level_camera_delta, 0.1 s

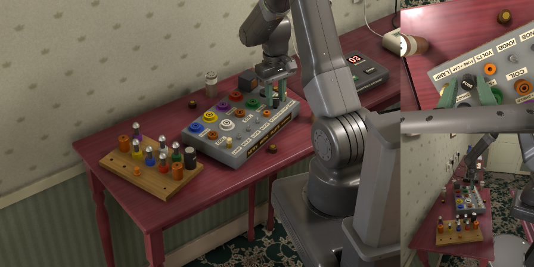R 183 1147 1566, 4 99 -9, -86 -1 -51, 32. Camera 2025, -2 63 78, 100 3 0

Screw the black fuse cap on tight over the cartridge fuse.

R499500498502457499500
